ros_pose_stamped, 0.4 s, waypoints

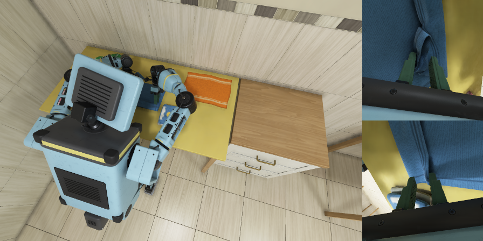R 492 -114 856, -53 -1 -85, 85 0 -53, 24. L 519 110 855, -54 0 -84, -74 47 48, 24. Base. Camera -25 -436 1787, 41 12 -90, 27 -96 -1
right_pose: {position: {x: 0.4922, y: -0.1141, z: 0.8558}, orientation: {x: -0.679, y: -0.681, z: 0.196, w: 0.190}}
right_gripper: {position: 0.0241}
left_pose: {position: {x: 0.5186, y: 0.1103, z: 0.8548}, orientation: {x: 0.495, y: -0.822, z: -0.146, w: 0.241}}
left_gripper: {position: 0.0245}
base: {forward: 0.0000, left: 0.0000, turn_left: 0.000}

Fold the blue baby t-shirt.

right_pose: {position: {x: 0.5342, y: -0.1139, z: 0.8837}, orientation: {x: -0.692, y: -0.694, z: 0.144, w: 0.136}}
right_gripper: {position: 0.0271}
left_pose: {position: {x: 0.5627, y: 0.1075, z: 0.8812}, orientation: {x: 0.499, y: -0.842, z: -0.107, w: 0.177}}
left_gripper: {position: 0.0275}
base: {forward: 0.0001, left: -0.0001, turn_left: 0.000}
